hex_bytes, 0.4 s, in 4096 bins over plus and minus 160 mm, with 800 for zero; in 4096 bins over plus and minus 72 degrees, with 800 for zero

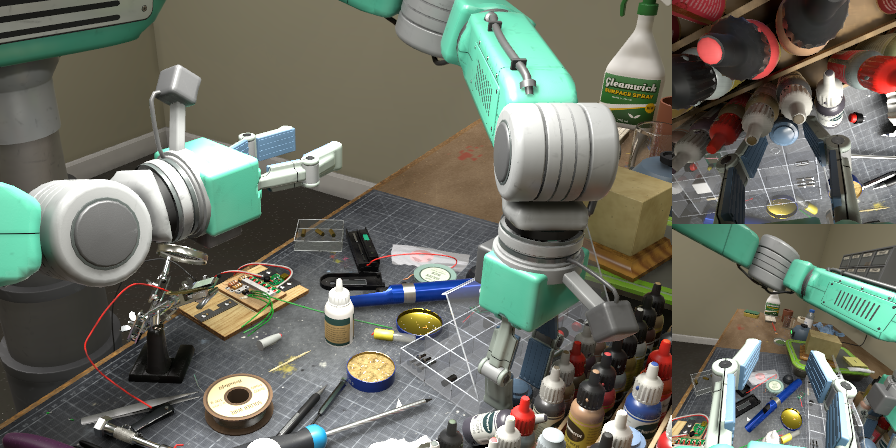R -27 225 583, 69 0 73, 73 0 -69, 48. L 158 403 475, 0 100 0, -76 0 -65, 38. Base. Camera 440, 0 46 89, 100 0 0

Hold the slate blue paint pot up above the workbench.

80080080080080080096D80680980C8007FD800FFF800800800
